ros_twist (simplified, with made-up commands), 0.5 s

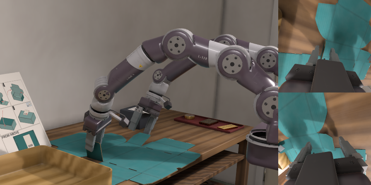R 615 14 51, 19 35 -92, -7 -93 -37, 94. L 613 299 60, 33 -22 -92, 6 -97 25, 38. Base. Camera -269 1376 503, 54 -82 -18, -83 -56 5

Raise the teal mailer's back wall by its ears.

right_twist: {linear: {x: -0.001, y: 0.040, z: -0.018}, angular: {x: 0.11, y: -0.01, z: 0.00}}
right_gripper: {position: 0.084}
left_twist: {linear: {x: -0.004, y: 0.007, z: 0.000}, angular: {x: -0.02, y: 0.00, z: 0.00}}
left_gripper: {position: 0.000}
cmd_vel: {linear: {x: 0.000, y: 0.000}, angular: {z: 0.000}}
